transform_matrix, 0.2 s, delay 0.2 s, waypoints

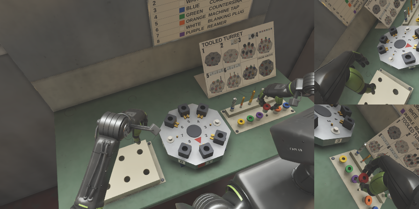R 381 -263 124, 0 -1 -100, 89 45 -1, 25, tips 15 26 124, 24 67 126, 6 65 125, -10 41 58, -22 41 52. L 379 312 277, 0 0 -100, -86 51 0, 58, tips 15 -10 125, 24 -83 126, 6 -83 125, -10 -40 66, -21 -40 59. Base. Camera -42 339 929, 61 -15 -78, -34 -93 -10
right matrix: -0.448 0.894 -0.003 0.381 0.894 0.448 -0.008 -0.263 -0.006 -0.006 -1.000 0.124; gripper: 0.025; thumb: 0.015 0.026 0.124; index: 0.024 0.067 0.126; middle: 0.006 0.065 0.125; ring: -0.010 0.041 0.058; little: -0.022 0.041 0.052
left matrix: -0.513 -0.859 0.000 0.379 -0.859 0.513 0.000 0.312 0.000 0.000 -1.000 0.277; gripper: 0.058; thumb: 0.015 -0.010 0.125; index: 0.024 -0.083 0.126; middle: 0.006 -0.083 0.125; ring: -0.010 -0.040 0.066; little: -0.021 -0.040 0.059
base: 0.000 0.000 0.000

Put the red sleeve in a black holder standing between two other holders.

right matrix: -0.540 0.842 -0.007 0.370 0.842 0.540 -0.005 -0.214 0.000 -0.008 -1.000 0.137; gripper: 0.010; thumb: 0.016 0.036 0.122; index: 0.023 0.062 0.125; middle: 0.006 0.058 0.123; ring: -0.010 0.042 0.056; little: -0.022 0.042 0.051
left matrix: -0.513 -0.859 0.000 0.380 -0.859 0.513 0.000 0.312 0.000 0.000 -1.000 0.277; gripper: 0.059; index: 0.024 -0.084 0.126; middle: 0.006 -0.084 0.125; little: -0.022 -0.040 0.058
